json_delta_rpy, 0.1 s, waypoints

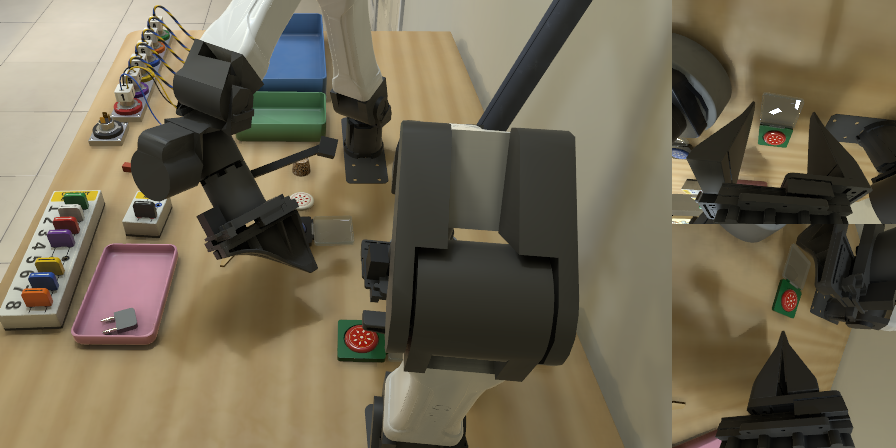R 155 55 80, -45 52 -72, -43 59 69, 0. L 10 121 36, 10 1 -99, 5 100 1, 72. Camera 153 561 600, -4 -74 -67, -100 4 2

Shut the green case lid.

{"right": {"position": {"x": -22.0, "y": 30.0, "z": -16.7}, "rotation": {"roll": 3.2, "pitch": 0.8, "yaw": 2.8}}, "left": {"position": {"x": 0.5, "y": -0.5, "z": 0.9}, "rotation": {"roll": -0.6, "pitch": 0.5, "yaw": 0.0}}}
